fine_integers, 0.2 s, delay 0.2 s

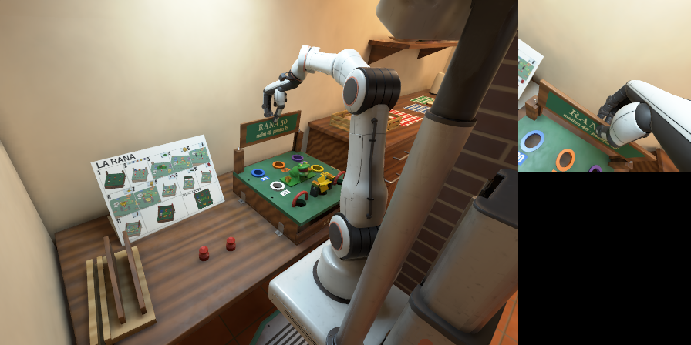R 653 -226 324, 1 0 -100, 100 3 1, 5, tips 21 52 176, 34 78 178, 8 77 177, -14 61 79, -31 59 72. Base. Camera -142 527 705, 64 -56 -52, -63 -77 5
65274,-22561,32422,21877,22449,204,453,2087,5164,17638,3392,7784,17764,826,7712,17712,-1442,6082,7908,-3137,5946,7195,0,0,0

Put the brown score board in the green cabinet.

65246,-22535,31372,21871,22440,208,0,2125,7005,17027,3162,6975,17433,769,6674,17189,-1481,6094,7897,-3076,5940,7200,10,5,2
